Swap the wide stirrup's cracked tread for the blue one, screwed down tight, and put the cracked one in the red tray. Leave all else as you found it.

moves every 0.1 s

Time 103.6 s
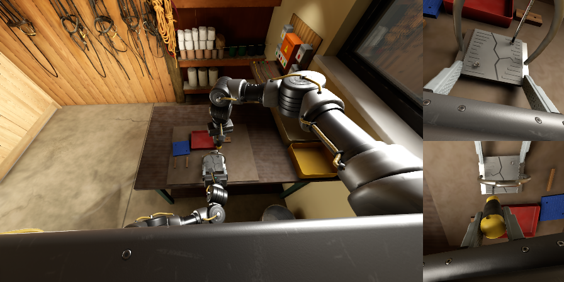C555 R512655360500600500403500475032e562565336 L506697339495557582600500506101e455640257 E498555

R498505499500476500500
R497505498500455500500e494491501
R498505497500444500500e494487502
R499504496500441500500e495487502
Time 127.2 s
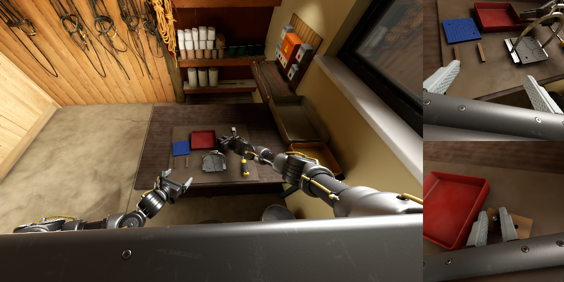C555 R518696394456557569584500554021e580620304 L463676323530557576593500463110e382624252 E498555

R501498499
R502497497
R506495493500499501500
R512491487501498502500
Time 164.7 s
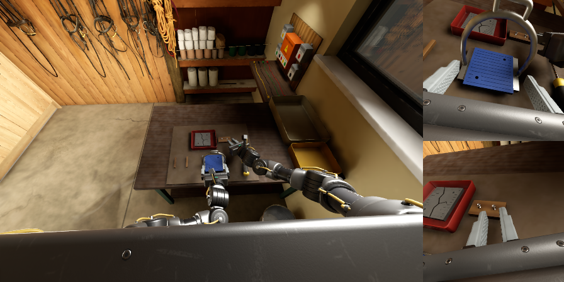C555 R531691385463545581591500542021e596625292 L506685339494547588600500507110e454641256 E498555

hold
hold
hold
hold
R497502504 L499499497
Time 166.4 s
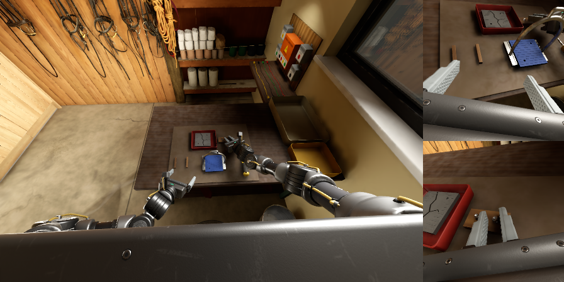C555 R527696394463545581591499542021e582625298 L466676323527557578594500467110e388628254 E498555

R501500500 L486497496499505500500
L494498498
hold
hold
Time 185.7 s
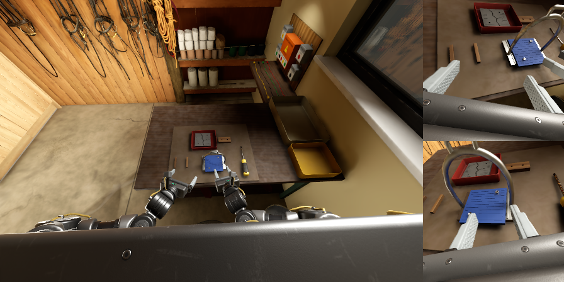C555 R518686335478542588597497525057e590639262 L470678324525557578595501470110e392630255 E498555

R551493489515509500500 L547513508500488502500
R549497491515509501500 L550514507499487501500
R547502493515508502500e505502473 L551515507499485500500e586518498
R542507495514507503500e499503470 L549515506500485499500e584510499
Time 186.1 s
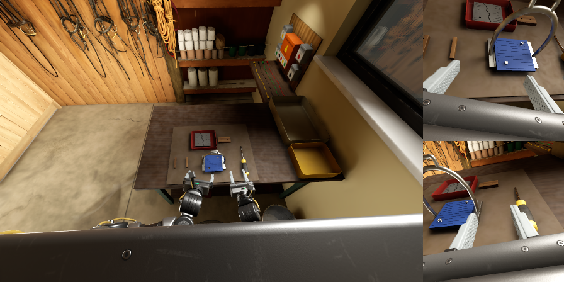C555 R538685331489521597599494512057e595639252 L491684327508558581599502489110e426642253 E498555

R536511496512506504500e492504475 L543512505501486499500
R526511497509505504500e488504482 L533509503500489499500
R516508499506503504500e488504488 L522506502500492499500
R508505500e492502493 L510504501
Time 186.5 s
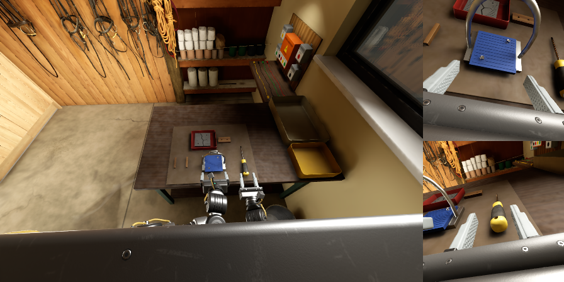C555 R550689330495507600600499505057e591641244 L506688329495557582600501506110e452641253 E498555

Re496501497 L503501500
hold
L500500500500500500500
hold
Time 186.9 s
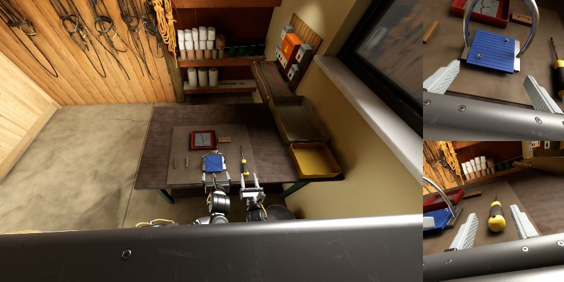C555 R551690330495506600600500505057e591641243 L507689329495557582600500506110e454641253 E498555

hold
R500500500501500500500
R500500501
R499503503500501500500 L499503503
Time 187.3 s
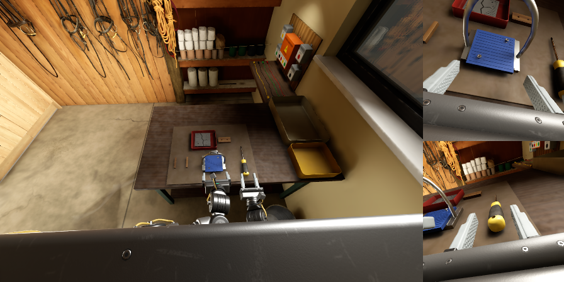C555 R551690330495505600600500505057e591641243 L507689329495557582600500506110e454641253 E498555

R499508506 L498507507
R499513510e485504500 L498511511
R499515513 L497513514
R499512512 L497512513500501499500
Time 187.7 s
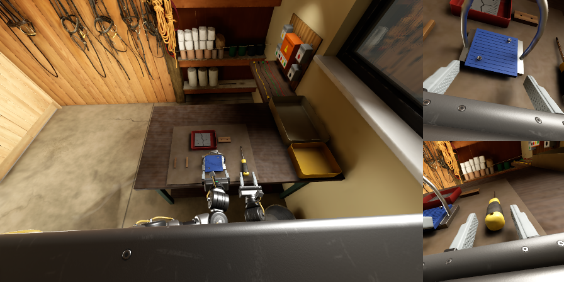C555 R551694334496505600600500504057e584642244 L506693334494557582600500506110e454641255 E498555

R500507511500501500500 L498510512
R499505510 L498507510
R500503510 L500504507
R500502509 L500503505
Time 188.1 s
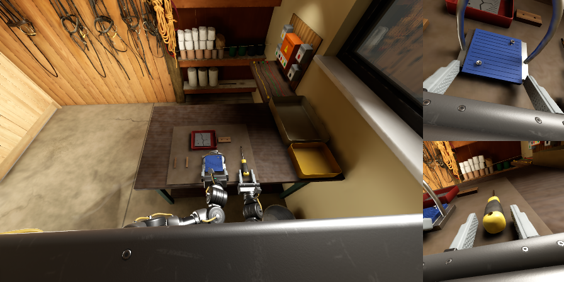C555 R551697339497505600600500503057e580643247 L506696338496557582600500506110e454640257 E498555

R500502506 L500503504
hold
hold
hold
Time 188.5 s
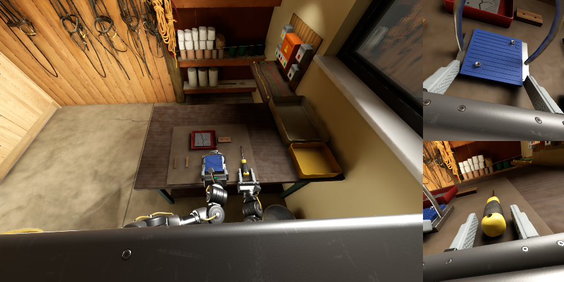C555 R550697340497505600600500503057e579643248 L506697339496557582600500506110e454640257 E498555

R500500500500500500460 L500500500500500500460
R500500500500500500460 L500500500500500500460
R500500500500500500460 L500499500500500500460
R500500500500500500460 L500499500500500500490
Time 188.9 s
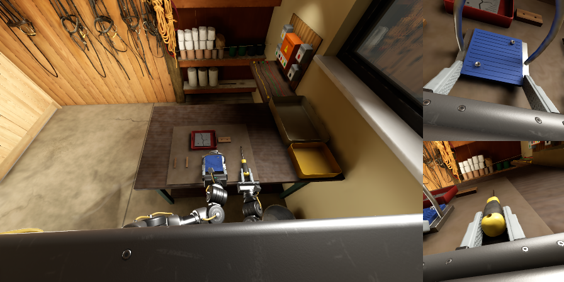C555 R550697340497505600600500503033e579643248 L506697339496557582600500505101e454640257 E498555

R500500500500500500467 L500500500500500500490
L500500500500500500490
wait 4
R500497500
R500492500
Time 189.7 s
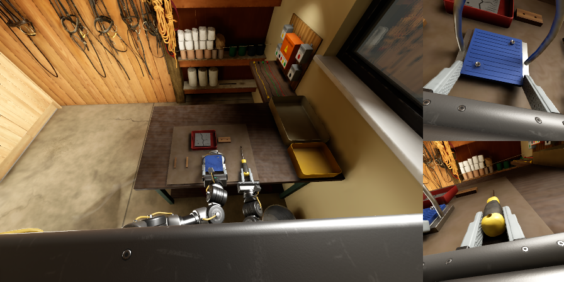C555 R550697340497506600600500503033e580643248 L506697339496557582600500505101e454640257 E498555

R499484502499498499500
R496477504497495498500
R493469508494491496500
R491463511491487494500
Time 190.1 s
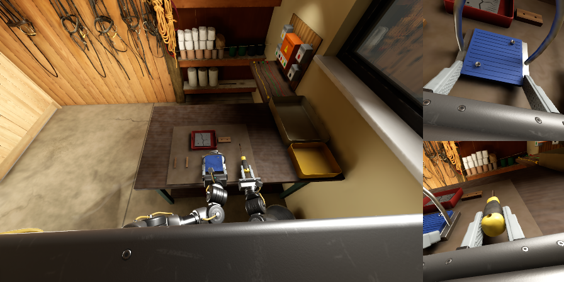C555 R549688342490512599599497510033e595640250 L506697339496557582600500505101e454640258 E498555

R488461514490483493500
R485459515489480492500
R484459515489480491500
R484458515489479491500
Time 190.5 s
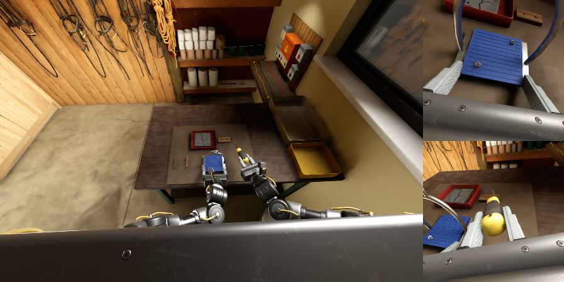C555 R543671348468531590592489537033e618627262 L505697339496557582600500506101e454640257 E498555

R483459515489479493500
R482461513489479494500
R479464508489480496500
R476467504488481498500
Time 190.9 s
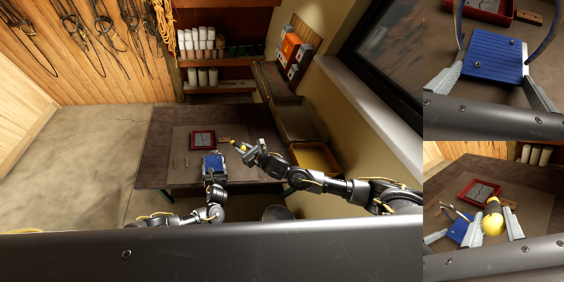C555 R535654352447548570575489565033e631608280 L505697339496557582600500506101e454640257 E498555

R473469502487481499500
R472471500486481499500
R472472499486482499500
R471472499486483498500
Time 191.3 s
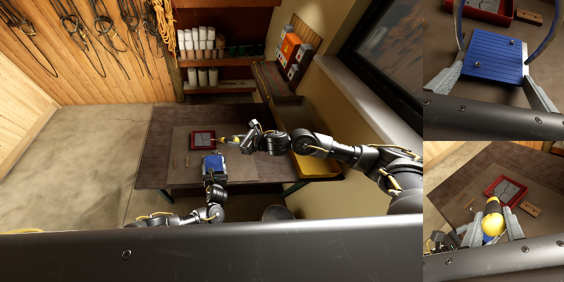C555 R524642352432560543555502584033e629594299 L506697339496557582600500505101e454640257 E498555

R472474497488482495500
R474477493491481492500e471468543
R478481489495479488500e468465541
R482486485500476484500
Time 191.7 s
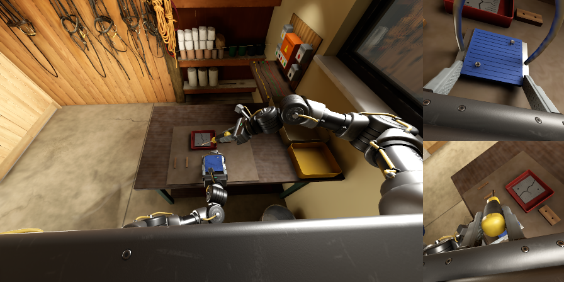C555 R513632349433572515529508595033e617580317 L506697339496557582600500505101e454640257 E498555

R485492481504472482500
R486497480506470481500
R487505483509468481500
R487513488512467481500
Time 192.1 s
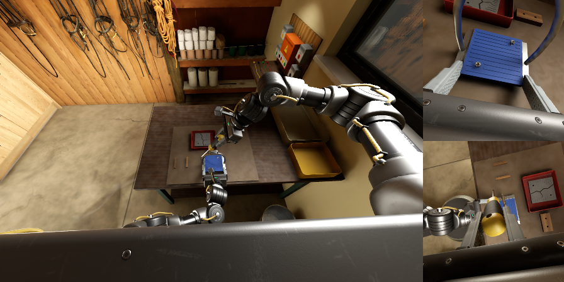C555 R508632341453588497486496599033e599568330 L506697339496557582600500506101e454640257 E498555

R486521494514466481500
R485528498515464481500e437479516
R486531501512464481500e433480511
R488531502508466481500e432483505
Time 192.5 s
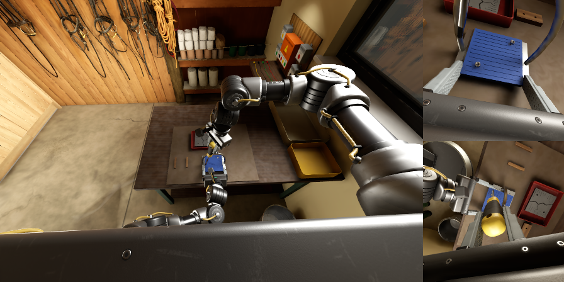C555 R502643340483598498435490576033e572560337 L506697339496557582600500506101e454640257 E498555

R491526501505473485500e445488500
R494520501503481490500e462496497
R497512500501490495500e478501498
R500507500500496498500
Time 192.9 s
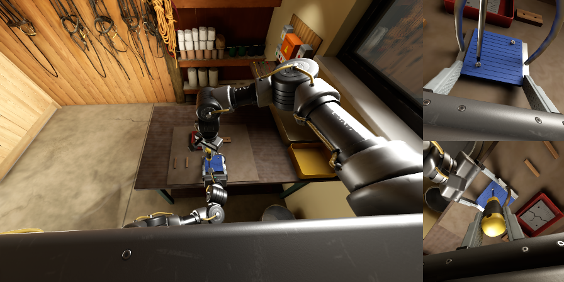C555 R499652340500600500415499552033e554557336 L506697339496557582600499506101e454640258 E498555

hold
hold
hold
hold
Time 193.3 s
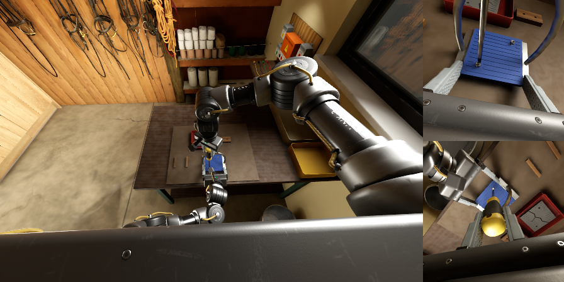C555 R499652340500600500414500551033e553557336 L506696339496557582600500505101e454640257 E498555

hold
R500500499
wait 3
R499502500
R499504500
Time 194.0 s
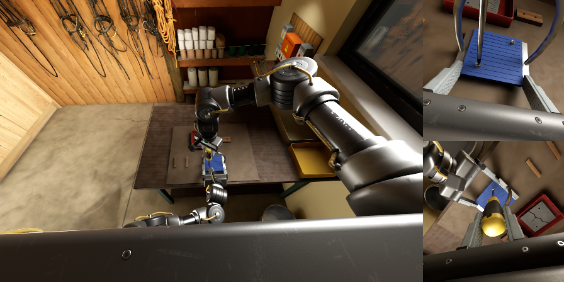C555 R499653340500600500414500552033e553557336 L506696339496557582600500505101e454640258 E498555

R499506500
R500506500500504500500
R500507500500524500500
R500507500500545501500
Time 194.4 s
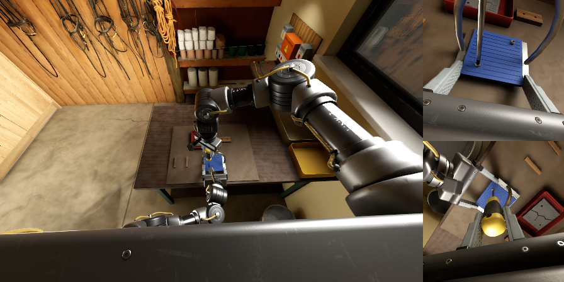C555 R499653341500600500423500564033e553559336 L506696339496557582600500505101e454640258 E498555

R501507501500555501500e504510499
R501507501500558501500e503506499
R501507501500558501500e500502500
R501507501500558501500e502505500
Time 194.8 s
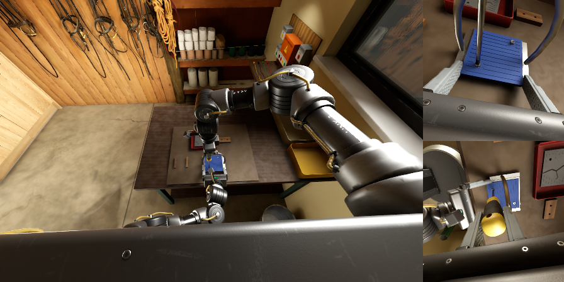C555 R499654341500600500496500600033e553561336 L505697339496557582600500506101e454640258 E498555

R500507501500558500500e502506499
R500507501500558500500e501504499
R501507501500558501500e501504500
R501507500501559501500e502504500
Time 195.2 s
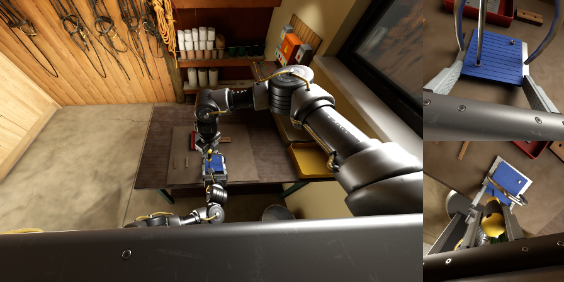C555 R499654341500600500573500568033e553561336 L506697339496557582600500505101e454640258 E498555

R501507500501558500500e503506499
R501507501500558500500e499502500
R501507501500558501500e501503500
R501507500500558500500e500502500
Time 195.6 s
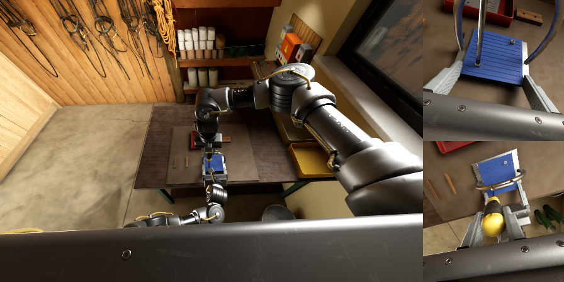C555 R499654341500600500599500490033e554561336 L506697339496557582600500505101e454640258 E498555

R501507500500559500500e502507499
R501507500500558500500e502507499
R501507500500558500500e500502500
R500507500500558500500e499502500
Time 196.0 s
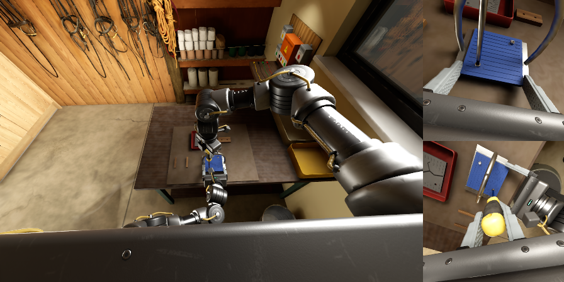C555 R499654341500600500556500417033e553561336 L506697339496557582600500505101e454640258 E498555

R500507500500558500500e501506499
R500507500500558500500e501506499
R500507500500558500500e501502499
R500507500500559500500e502505499
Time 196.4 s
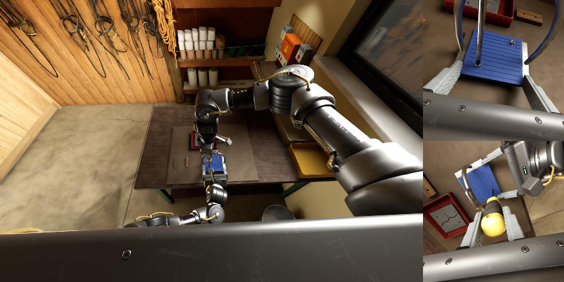C555 R499655340500600500475500403033e553561336 L505697339496557582600500506101e454640258 E498555

R500507500500559500500e502504499
R500507500500554500500e503505499
R501507501500534500500e501504500
R501507500500513501500e503506500
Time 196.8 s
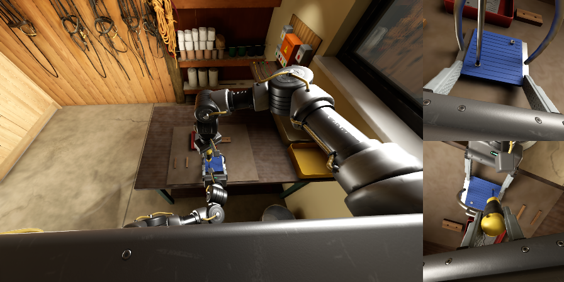C555 R499654340500600500417500444033e553561336 L506697339496557582600500505101e454640258 E498555

Re502505500
hold
hold
R500500501
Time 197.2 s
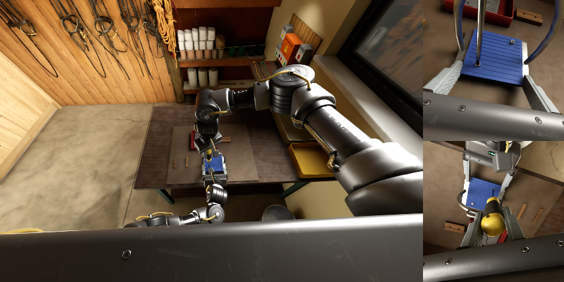C555 R499654340500600500416500445033e554561336 L505697339496557582600500505101e454640258 E498555

R500495500499496500500
R501494500500476500500
R501496500500455500500
R501498499500444500500
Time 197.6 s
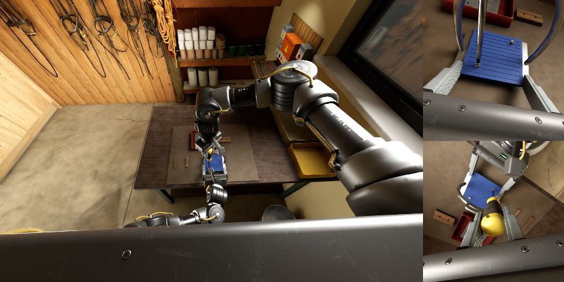C555 R499653340500600500440500420033e554558336 L506697339496557582600500506101e454640257 E498555

R500499500500442500500e494483500
R500500500500442500500
R500500501501442500500
R501500500501442500500e492483500
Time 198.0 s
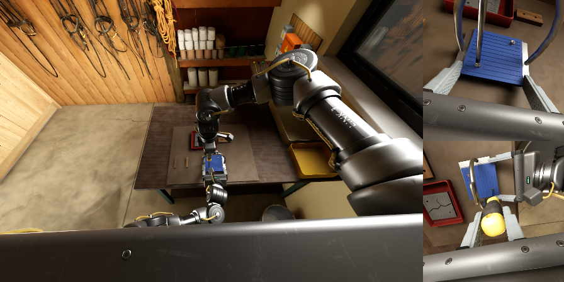C555 R499653340500600500523500403033e551552336 L506697339496557582600500506101e454640257 E498555

R501499501500442500500
R500499501500442500500
R500500501500442500500
R500500500500442500500
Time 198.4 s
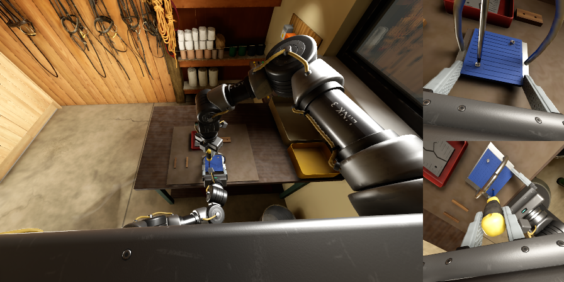C555 R499653340500600500589500454033e548546335 L506697339496557582600500505101e454640258 E498555

R499499500501442500500e493491498
R499499500501442500500e500499500
R500500501500442500500e500500500
R500500501500441500500e500499500
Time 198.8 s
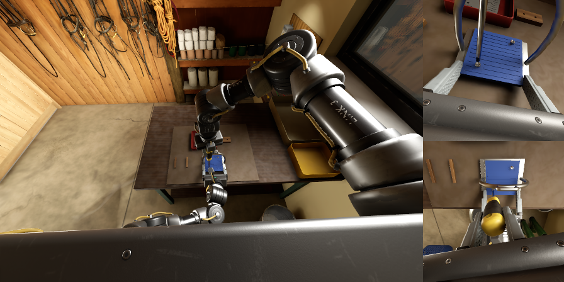C555 R499653341500600500592500539033e546543335 L506697339496557582600500505101e454640258 E498555

R499499501500442500500e500502500
R499500499500442500500e500501500
R499500499500443500500e500500500
R499500499500442500500e500503500
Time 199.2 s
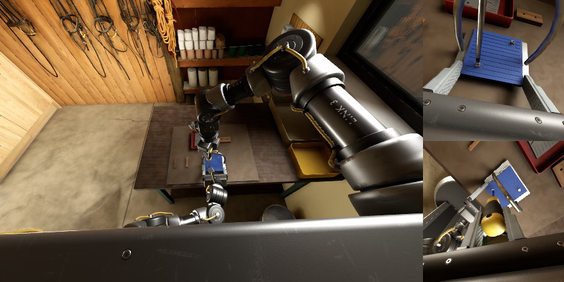C555 R499652340500600500530500595033e546543335 L506697339496557582600500506101e454640257 E498555

R500499499500442500500
R500500499500441500500e500499500
R500500499500445500500e503502501
R500500500500466500500
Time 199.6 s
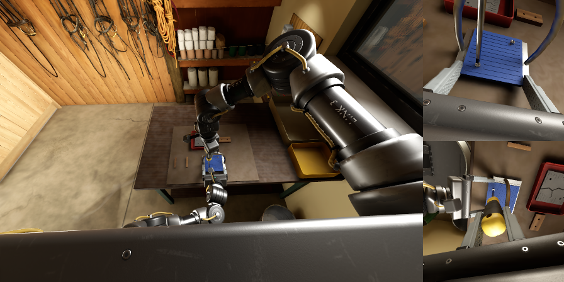C555 R499652340500600500448500585033e546543335 L506697339496557582600500505101e454640258 E498555

R500499500500488500500
R500499500500498500500
hold
R500500500
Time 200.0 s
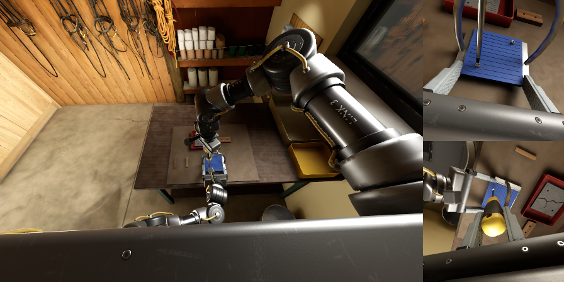C555 R499652340500600500439500579033e546543335 L506697339496557582600500505101e454640258 E498555

hold
R500501500
R500503500
R500505500
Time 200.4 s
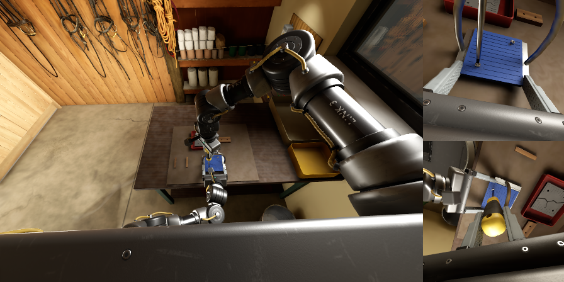C555 R499653340500600500439500579033e546544335 L506697339496557582600500505101e454640258 E498555

R500506500500504500500
R500504500500524500500
R500503500501545500500
R501503501500556501500
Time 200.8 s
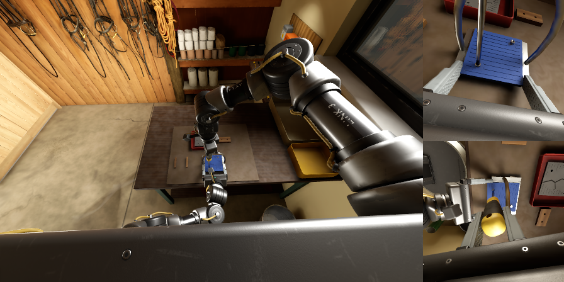C555 R499654341500600500479500598032e547547336 L506697339496557582600500505101e454640258 E498555

R502503501500559501500
R502503501500559501500
R501503500500559500500
R500502500500559500500
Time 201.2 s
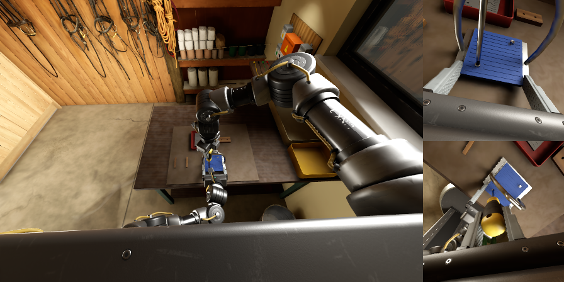C555 R499654340500600500562500579032e551555336 L505697339496557582600500506101e454640258 E498555

R500502500500559500500
R500502500500559500500
R501502500500559500500e504511499
R501502500500559500500e500503500
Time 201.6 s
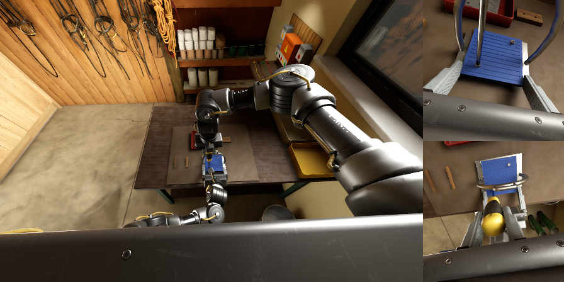C555 R499655340500600500600500503032e554561336 L506697339496557582600500506101e454640258 E498555

R500502500500559500500e499502500
R500502499500559500500e499502500
R500502500500559500500e499500500
R500502500500558500500e499502500
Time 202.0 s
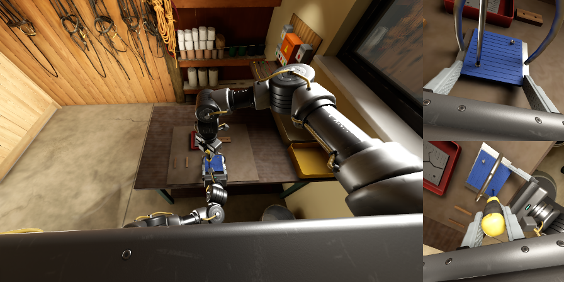C555 R499654340500600499567499426032e554561336 L506697339496557582600500506101e454640258 E498555

R499502500500559500500e499501500
R499502500500559500500e499502500
R499502500500559500500e499500500
R500502500501558500500
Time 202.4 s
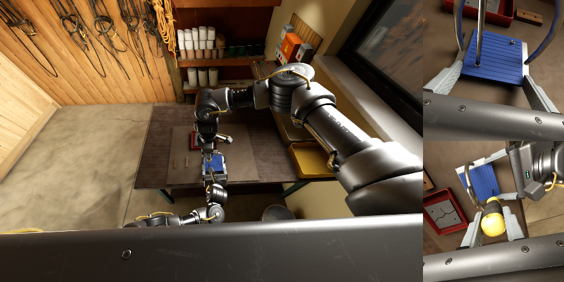C555 R499654340501600499486499401032e553560336 L506697339496557582600500505101e454640258 E498555

R500502500501558500500e501502500
R500502500500559500500e503502499
R500501500500555500500
R501497500500535500500e504503500
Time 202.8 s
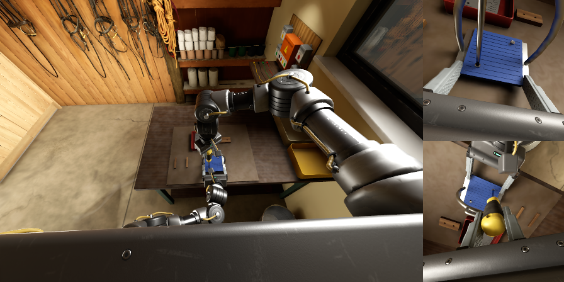C555 R499655340500600500419500442032e554563335 L506698339496557582600500506101e454640258 E498555

R501493500500509500500e500489502
R500493500500478500500e496479502
R500497499500454500500e494480501
R501499500500444500500
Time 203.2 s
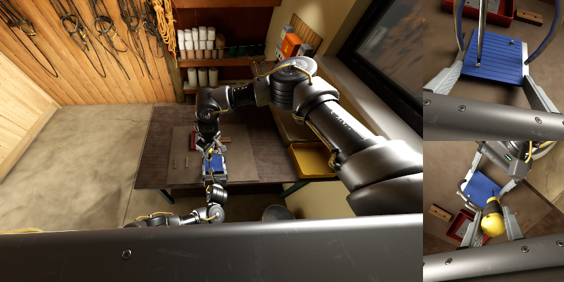C555 R499653340500600499449500414032e553557336 L506697339496557582600500505101e454640258 E498555

R500500500500442500500
R500500501500441500500
R501500500500442500500
R501499501501442500500
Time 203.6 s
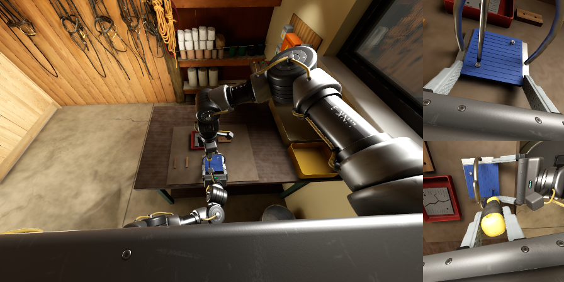C555 R499653340500600500532500405032e551551336 L506697339496557582600500506101e454640257 E498555

R500499500500442500500
R500499500500442500500
R500500501500442500500e491484498
R499500501500441500500
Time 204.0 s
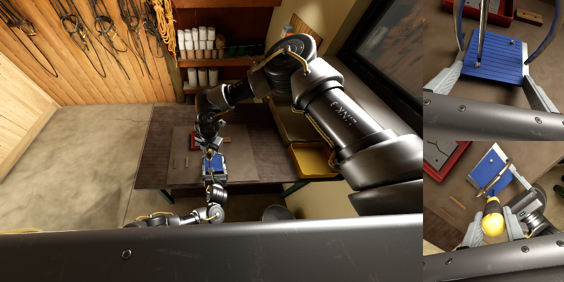C555 R499653341501600500593499464032e547545335 L506697339496557582600500506101e454640257 E498555

R499499500500442500500e496492499
R500499500500442500500e503501501
R500500501500442500500
R499500500500442501500e500498500
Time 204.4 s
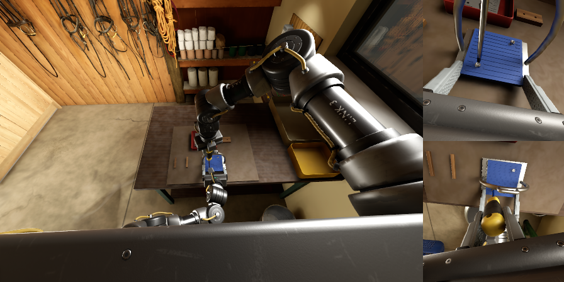C555 R499653341500600500587500549032e545543335 L505697339496557582600500506101e454640257 E498555

R499499500500442501500e504503501
R500500499501442500500e500500500
R499500500501441500500e500500500
R499499499500441500500e501504500
